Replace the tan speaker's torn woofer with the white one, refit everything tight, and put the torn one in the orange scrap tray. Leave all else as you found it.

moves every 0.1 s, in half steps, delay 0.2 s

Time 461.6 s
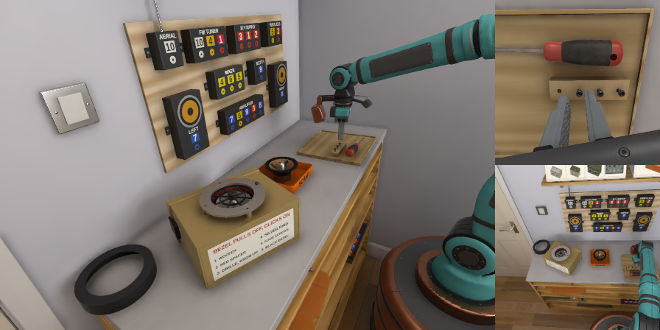C527 R583607493500600500462500407018

R500498496
hold
R500498496
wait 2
R499510497
R499522497
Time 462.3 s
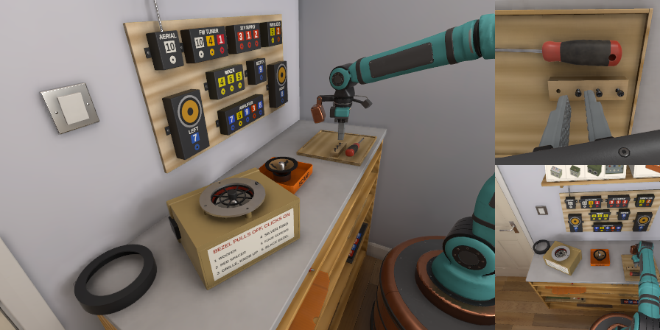C527 R583607493500600500462500407018

R498530499
R498532499
R501522498
hold
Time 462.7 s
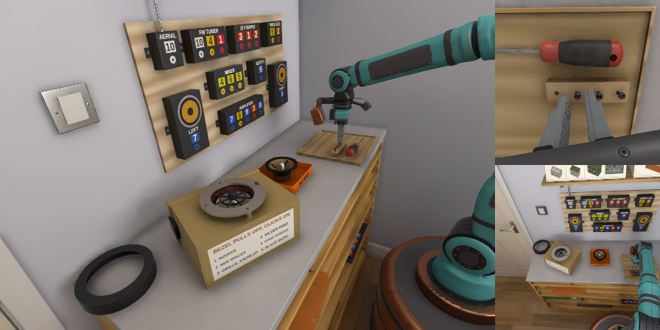C527 R582611493500600500462500407018

R501502498
hold
R501498498502500501482
hold
